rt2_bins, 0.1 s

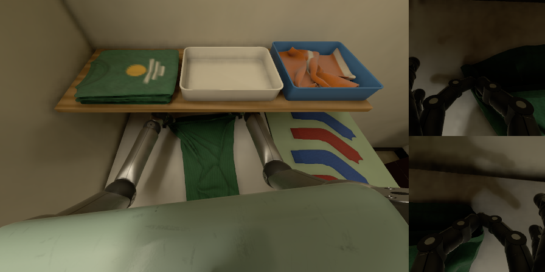R 711 -272 792, 51 -5 -86, 5 -100 9, 0, tips 0 -5 142, 23 77 145, 0 5 148, -23 78 145. L 685 157 794, 49 2 -87, -10 -99 -8, 0, tips 0 7 146, 23 -78 145, 0 -9 148, -23 -77 145. Base. Head -6 59. Camera 123 -8 1512, 51 -6 -86, -11 -99 0

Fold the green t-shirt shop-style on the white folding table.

0 123 129 126 126 130 127 255 128 128 128 128 128 128 128 128 128 128 128 128 124 126 126 130 129 128 255 128 128 128 128 128 128 128 128 128 128 128 128 128 128 128 128 128
